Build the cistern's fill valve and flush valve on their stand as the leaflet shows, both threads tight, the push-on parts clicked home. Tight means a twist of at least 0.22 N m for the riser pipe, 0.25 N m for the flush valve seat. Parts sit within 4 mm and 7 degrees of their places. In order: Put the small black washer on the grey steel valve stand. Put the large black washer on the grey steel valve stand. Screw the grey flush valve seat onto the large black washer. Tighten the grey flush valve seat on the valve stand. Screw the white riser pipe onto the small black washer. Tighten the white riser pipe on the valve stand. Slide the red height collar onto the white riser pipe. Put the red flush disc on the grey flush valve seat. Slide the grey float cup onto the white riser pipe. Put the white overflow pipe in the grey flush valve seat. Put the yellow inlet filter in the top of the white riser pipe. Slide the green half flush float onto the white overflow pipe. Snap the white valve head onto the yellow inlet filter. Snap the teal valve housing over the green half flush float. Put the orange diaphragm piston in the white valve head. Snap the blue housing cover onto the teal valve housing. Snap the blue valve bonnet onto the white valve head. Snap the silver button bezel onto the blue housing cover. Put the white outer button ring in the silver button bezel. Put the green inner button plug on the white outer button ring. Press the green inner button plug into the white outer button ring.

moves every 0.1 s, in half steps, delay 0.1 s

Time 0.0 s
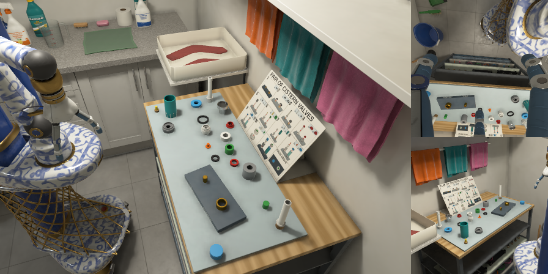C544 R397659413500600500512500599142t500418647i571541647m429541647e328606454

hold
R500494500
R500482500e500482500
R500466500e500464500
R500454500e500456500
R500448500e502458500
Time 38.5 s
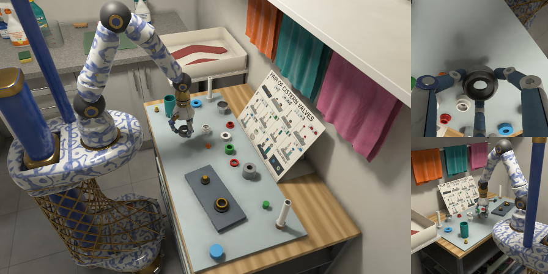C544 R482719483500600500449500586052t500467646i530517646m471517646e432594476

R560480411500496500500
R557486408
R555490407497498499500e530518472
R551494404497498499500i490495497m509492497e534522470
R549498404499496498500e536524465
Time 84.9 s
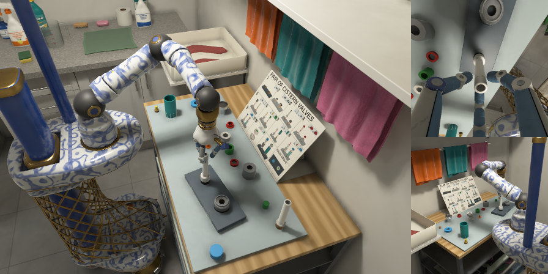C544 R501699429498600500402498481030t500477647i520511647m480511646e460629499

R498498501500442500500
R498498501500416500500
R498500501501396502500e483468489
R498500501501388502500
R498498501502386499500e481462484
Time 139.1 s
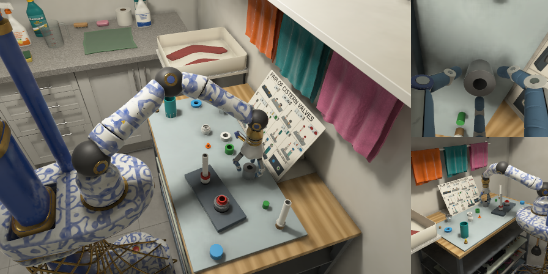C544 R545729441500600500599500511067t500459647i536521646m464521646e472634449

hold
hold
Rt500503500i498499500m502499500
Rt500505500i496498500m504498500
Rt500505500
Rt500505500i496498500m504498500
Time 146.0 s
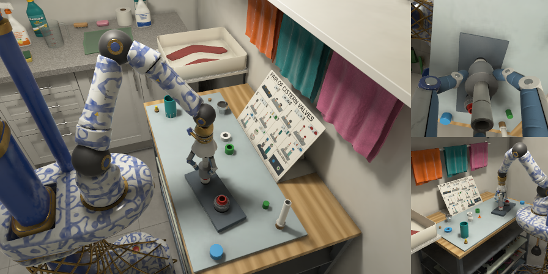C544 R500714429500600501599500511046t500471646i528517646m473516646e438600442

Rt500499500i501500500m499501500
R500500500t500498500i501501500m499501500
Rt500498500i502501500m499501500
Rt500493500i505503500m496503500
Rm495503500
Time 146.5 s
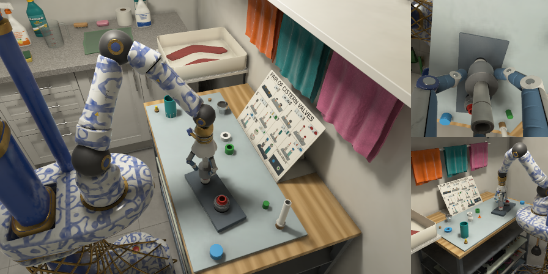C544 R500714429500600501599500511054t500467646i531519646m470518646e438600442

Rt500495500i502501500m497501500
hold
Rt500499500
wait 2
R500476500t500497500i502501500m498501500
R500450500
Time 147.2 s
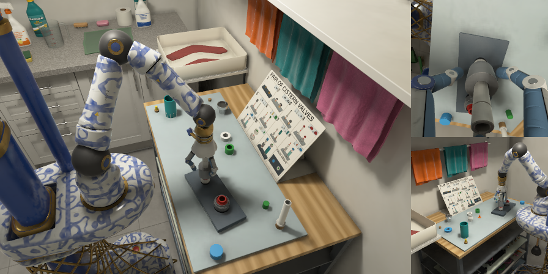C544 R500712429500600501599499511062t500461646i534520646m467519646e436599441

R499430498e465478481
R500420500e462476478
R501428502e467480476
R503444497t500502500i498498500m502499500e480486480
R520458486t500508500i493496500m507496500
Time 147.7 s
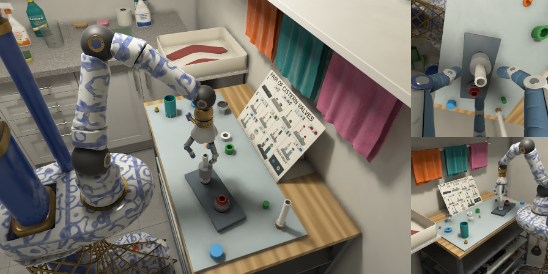C544 R500693429500600501599499511065t500459646i535521646m465520646e428593435

R541466474t500512500i490494500m510494500
R564470459t500508500i493496500m506496500
R578472447t500503499i495497499m505497499
R585478442t500501500i499499500m501500500e579530505
R586484440t500501500i498499500m502499500e584536503
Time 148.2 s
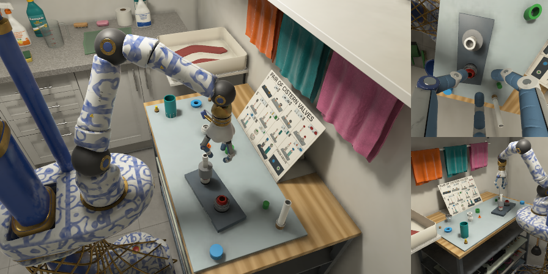C544 R517685417500600501599500511044t500470646i526515646m474515646e442597435

R588492439t500506499i493496498m507496498
R588500439500500500500t500501501i499500501m501500501
R589508441t500502500i498499500m502499500
R587514442499500498500t500506498i492495497m508496497
R587520442t500500501i501500500m499500500
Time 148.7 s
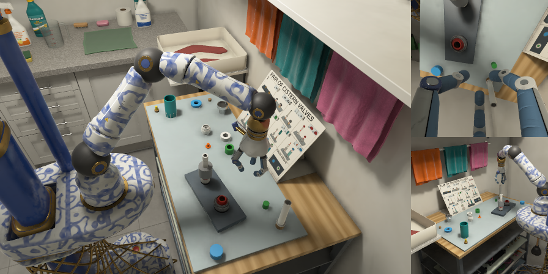C544 R542685401499600501599501511034t500474646i521512645m479512645e467610429

R585526442t500498501e579566455
R584532445i505503502m495503502
R577534450
R560528460
R543520473
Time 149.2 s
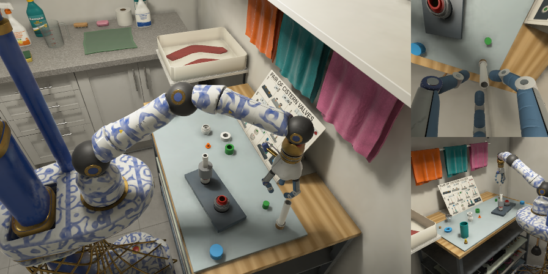C544 R563693386499600500599501511039t500472647i523514646m477514646e487629413

R529510485
R515506490
R507502495499500498500
hold
hold
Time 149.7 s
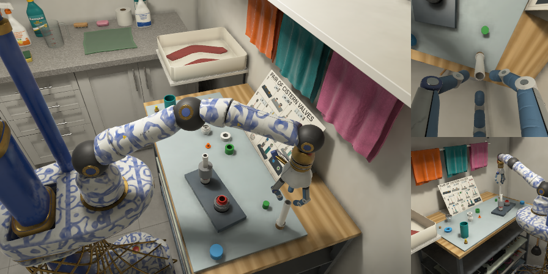C544 R567695384500600500599500511039t500472647i524514646m476514646e490633409

hold
R501522497
R502548495
R503566497
R502572499
R500574500
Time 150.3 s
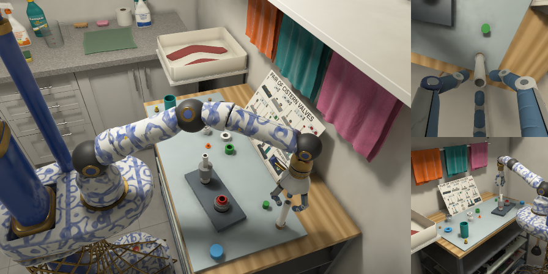C544 R568706383500600500599500511039t500472647i524514646m476514646e491637410

R497574499e511530513
R499564498
R500552500
R498536501
R501520502
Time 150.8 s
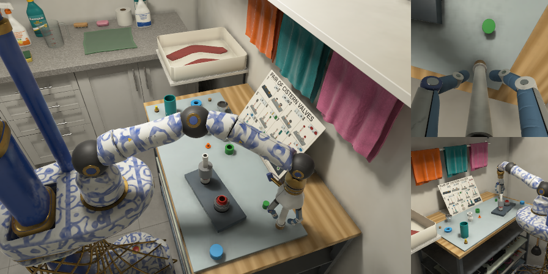C544 R567724383500600500599500511039t500472647i524514646m476514646e493644412

R501508502
hold
hold
Rt500503500i498499500m502499500
Rt500505500i496498500m504498500
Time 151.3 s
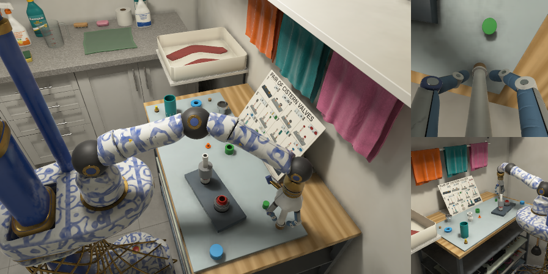C544 R567725383500600500599500511039t500472647i524514646m476514646e494644412

Rt500505500
Rt500505500i496498500m504498500
Rt500505500i496498500m504498500
Rt500505500i496498500m503498500
Rt500505500i496498500m504497500
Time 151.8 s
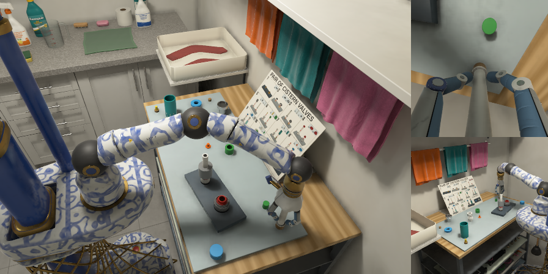C544 R567725383500600500599500511025t500481647i518511646m482511646e494644412

Rt500505500i496497500m504497500
Rt500503500i496497500
Rt500503498i497498498m503498498
Rt500507496i492495495m508495495
Rt500511494i487493492m513493492
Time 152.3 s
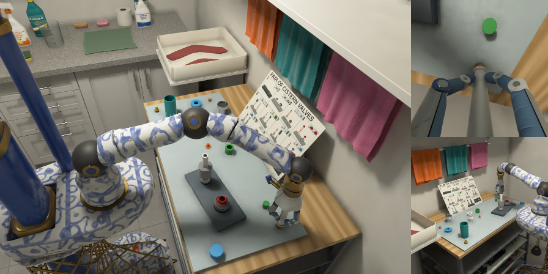C544 R567725383500600500599500511019t500484647i515509647m484509647e494644412

Rm513492493
Ri487493493
hold
hold
R499480498
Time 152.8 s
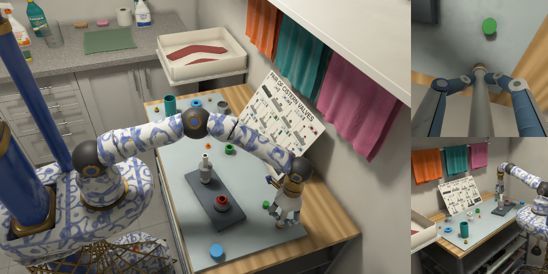C544 R567725383500600500599500511017t500485646i515509646m485509646e494644412

R497462499
R491450504
R478444508
R451440516
R426440524e446422556
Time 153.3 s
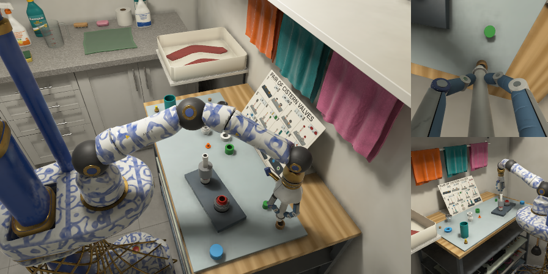C544 R562712385501600500599499511017t500485646i515509646m485509646e488633416

R409448530
R403458532
R400466531
R399476533
R399488533e423444533
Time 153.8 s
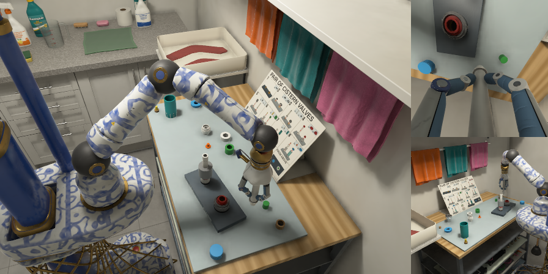C544 R536702393501600500599499511017t500485646i515509646m485509646e467611429

R403498532e427454527
R424508524e444468517
R448512515
R469510509
R481506507
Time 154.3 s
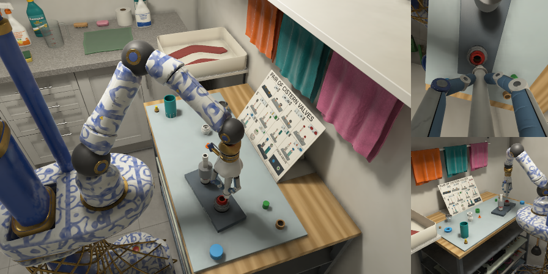C544 R517703399500600500599500511017t500485646i515509646m485509646e454602433

R491502504
hold
R500500500
hold
R500500500
R499506503
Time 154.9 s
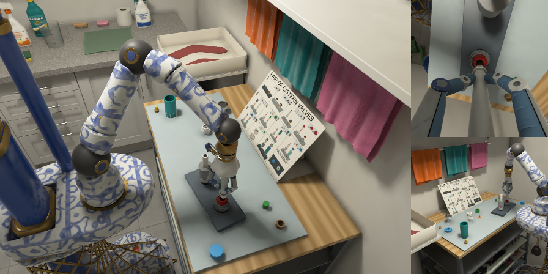C544 R516704400500600500599500511017t500485646i515509646m485509646e453602433

R498512505
R495514504
R496516501
R498516501
R501514502
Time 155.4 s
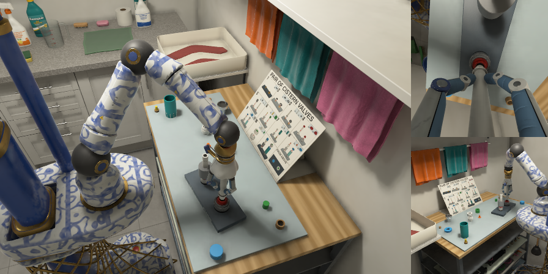C544 R515708401500600500599500511017t500485646i515509646m485509646e454603434

R500512500
R499510498
R500508500
R500508500
R500508500
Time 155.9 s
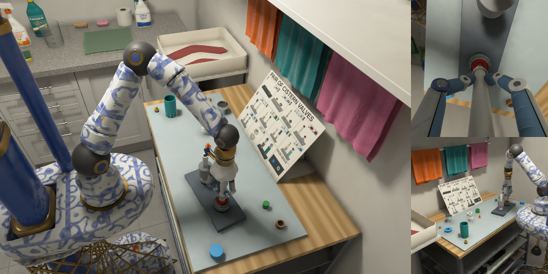C544 R515710401500600500599500511017t500485646i515509646m485509646e455604434

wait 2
R500502500
R500498500
hold
R497498499
hold
R500500500
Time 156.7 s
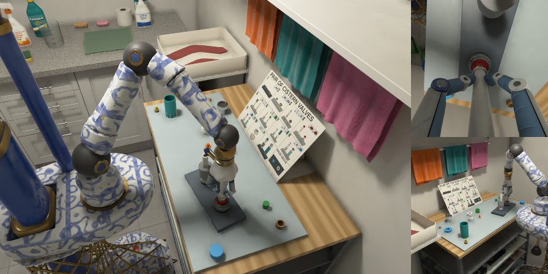C544 R515710401500600500599500511017t500485646i515509646m485509646e455604434

R500506500
R500510500
R500516500
R500520500
R500524500
